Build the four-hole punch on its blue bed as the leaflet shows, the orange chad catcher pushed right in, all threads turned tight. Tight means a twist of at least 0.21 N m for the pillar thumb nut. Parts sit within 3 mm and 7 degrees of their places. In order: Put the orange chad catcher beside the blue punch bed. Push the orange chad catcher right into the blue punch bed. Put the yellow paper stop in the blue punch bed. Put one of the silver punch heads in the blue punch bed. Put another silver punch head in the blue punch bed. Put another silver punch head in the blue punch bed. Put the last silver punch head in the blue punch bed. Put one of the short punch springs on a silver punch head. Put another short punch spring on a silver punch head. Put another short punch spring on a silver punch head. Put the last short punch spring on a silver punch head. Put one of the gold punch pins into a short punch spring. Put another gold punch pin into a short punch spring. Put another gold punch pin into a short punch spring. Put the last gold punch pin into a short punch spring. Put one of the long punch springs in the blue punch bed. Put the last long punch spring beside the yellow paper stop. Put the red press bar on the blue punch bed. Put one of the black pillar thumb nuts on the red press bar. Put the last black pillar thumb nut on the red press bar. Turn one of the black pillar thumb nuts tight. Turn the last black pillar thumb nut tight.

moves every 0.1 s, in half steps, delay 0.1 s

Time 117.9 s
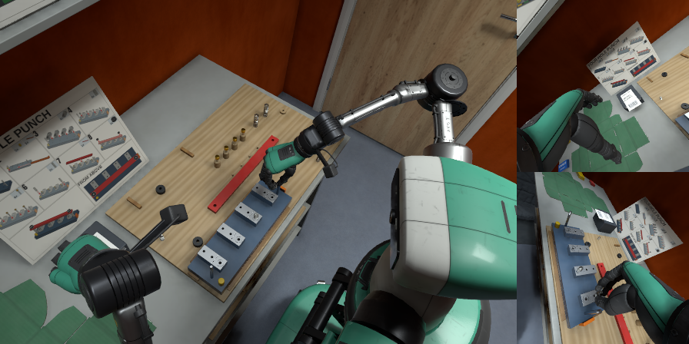C555 R530708384501600500402501482005t515536624i524557626m506555625r490542559l478541553e629652427 L453645299501600500583499445096t515512623i521394624m504394625r487393622l472396602e492662236

R502534501t502506498
hold
hold
hold
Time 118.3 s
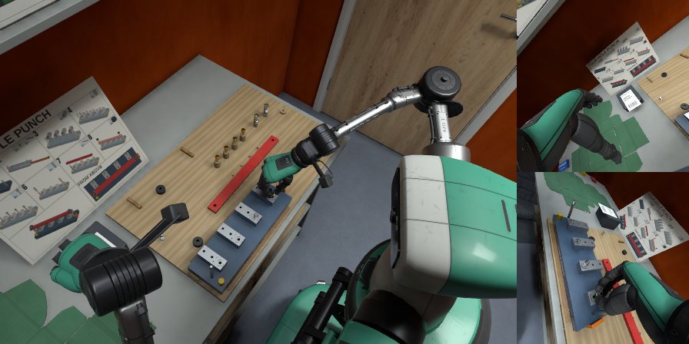C555 R530717384500600500402500482004t515537624i524557626m506555625r490542559l478541553e628655428 L454645300501600500583499445096t515512623i521394624m504394625r487393622l472396602e492662236

hold
R502504504494500494500
R501508506488498485500
R499510504488498482500
